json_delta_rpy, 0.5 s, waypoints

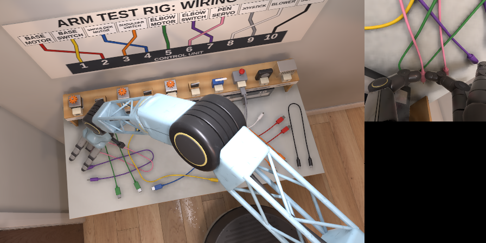R 720 567 7, 5 24 -97, -62 77 16, 6, tips 0 -21 156, 30 123 159, 0 9 160, -30 121 161. Base. Camera 362 338 1157, 28 -8 -96, -27 -96 0

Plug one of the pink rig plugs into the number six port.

{"arm": {"position": {"x": -2.8, "y": 2.3, "z": 6.8}, "rotation": {"roll": 0.3, "pitch": 0.5, "yaw": 0.1}, "grip": 0.00, "thumb": {"thumb_x": 0.0, "thumb_y": 5.7, "thumb_z": -0.4}, "index": {"index_x": 0.0, "index_y": -10.6, "index_z": 7.9}, "middle": {"middle_x": 0.0, "middle_y": -9.4, "middle_z": -5.3}, "ring": {"ring_x": 0.0, "ring_y": -7.0, "ring_z": 5.0}}, "base": {"forward": -0.1, "left": 0.0, "turn_left": 0.0}}
